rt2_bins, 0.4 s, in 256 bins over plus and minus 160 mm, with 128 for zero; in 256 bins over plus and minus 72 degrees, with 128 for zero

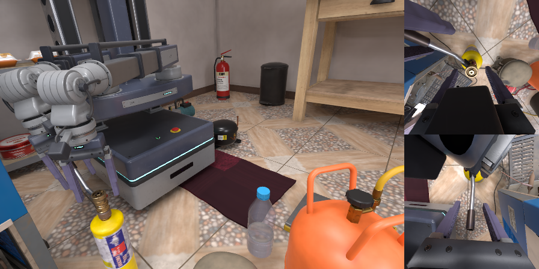R 385 -412 344, 14 16 -98, -6 -98 -17, 54. L 481 -405 339, 0 0 -100, 55 83 0, 66. Camera 932 -514 646, -64 65 -41, 73 68 -6

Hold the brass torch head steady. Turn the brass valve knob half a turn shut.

0 128 128 130 128 128 128 77 128 128 130 128 128 128 45
